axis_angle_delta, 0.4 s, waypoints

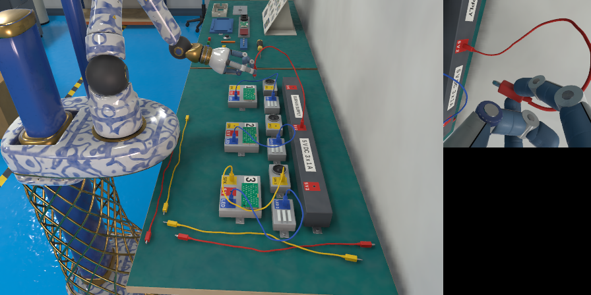R 459 246 252, 95 -1 -30, 30 -14 94, 18, tips 0 28 102, 10 -1 144, -12 1 145. Base. Camera 423 -879 780, -5 79 -61, 100 5 -2

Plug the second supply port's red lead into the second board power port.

position: 0.1 0.0 0.0; gripper: 0.3; thumb: 0.0 0.0 0.1; index: -1.6 0.0 -0.8; middle: 1.7 -0.1 -0.8
base: -5.1 -4.6 0.0
